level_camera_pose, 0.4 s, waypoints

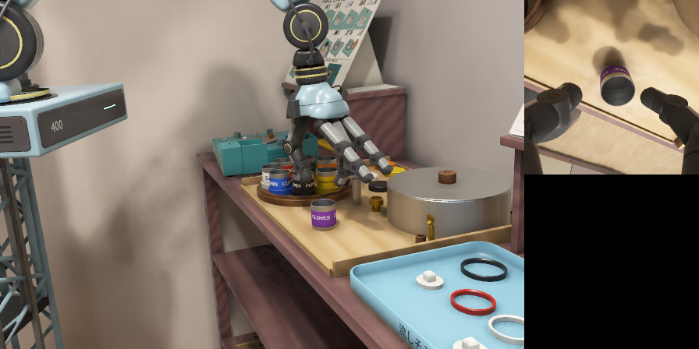R 94 293 1058, 5 100 -5, 71 -7 -70, 59, tips 0 -42 176, 30 125 157, 0 40 178, -30 125 157. Camera 402, -2 26 97, 100 7 0
R523573515505600495571493430059t500500500i500500500m500500500r500500500

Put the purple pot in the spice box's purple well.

R523578509505600495571493430060r500499501
